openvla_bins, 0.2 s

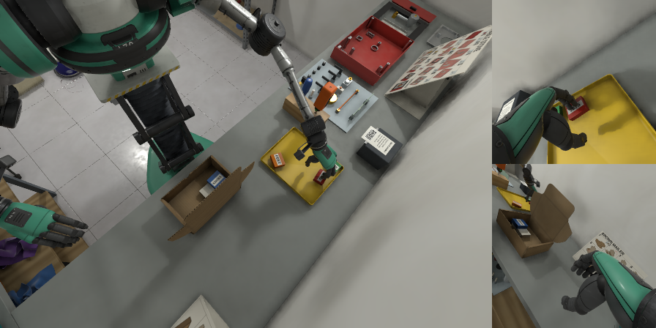R -464 163 609, 20 45 87, 93 20 -32, 53, tips 15 13 124, 21 81 125, 4 81 125, -12 81 122, -27 83 110. L 273 22 889, -8 38 92, -80 -57 16, 57, tips 15 -11 124, 24 -83 125, 6 -83 126, -10 -41 66, -22 -39 59. Base. Camera 1673, 6 -38 -92

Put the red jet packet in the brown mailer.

128 128 128 128 128 128 141 128 128 128 128 128 128 128 128 128 128 128 128 128 128 128 137 135 127 117 142 121 149 128 128 128 128 128 128 128 128 128 128 128 128 128 128 128 128 128 128
